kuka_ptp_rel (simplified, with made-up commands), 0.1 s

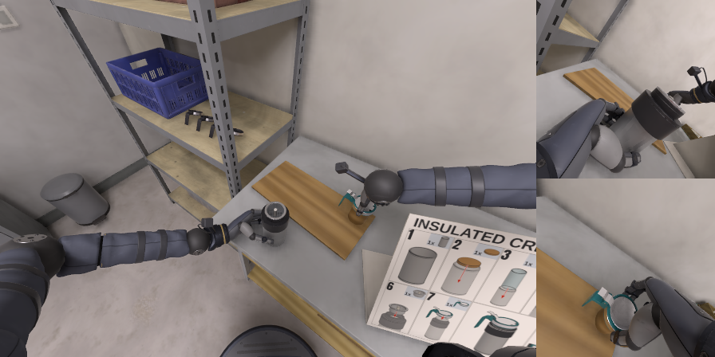R joints 99 59 -125 121 -137 80 -59, 481 -326 87, 1 0 -100, 70 -72 0, 60, tips 15 9 125, 24 84 125, 5 84 125, -10 41 58, -21 39 53. L joints 54 39 -104 94 51 23 86, 431 -33 50, -30 -93 -19, -95 31 0, 63, tips 15 -9 124, 21 -87 125, 4 -88 125, -12 -87 121, -27 -82 109. Torso joints 756. Camera 129 -4 616, 67 -3 -74, -5 -100 0

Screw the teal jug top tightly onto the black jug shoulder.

R: GRIP(45.3)
L: GRIP(48.4)
